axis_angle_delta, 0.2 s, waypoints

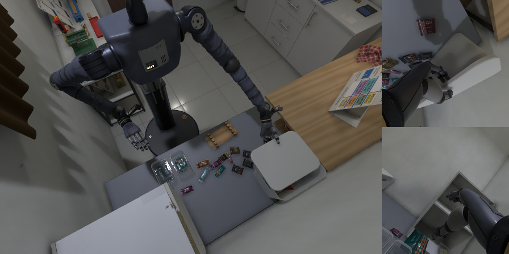R 326 -234 336, 78 4 -62, 61 13 78, 96, tips 15 -12 123, 21 106 124, 4 106 125, -13 107 122, -28 104 102. L 676 399 191, 94 -29 16, -14 8 99, 27, tips 15 -26 124, 24 -67 126, 6 -68 125, -10 -40 66, -21 -40 59. Base. Camera 744 -188 1274, -36 20 -91, 54 84 -3

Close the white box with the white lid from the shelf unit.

right position: 0.0 0.0 0.0; thumb: 0.0 0.0 0.0; index: 0.0 0.0 0.0; ring: 0.0 0.0 0.0
left position: -1.9 0.0 0.1; rotation: 0.40 0.90 -0.16 6.7; gripper: 2.8; thumb: 0.0 0.0 0.0; index: 0.0 0.0 0.0; middle: 0.0 -0.1 0.0; ring: 0.0 0.0 -0.1; little: 0.0 0.0 0.0
base: 0.0 0.0 0.0
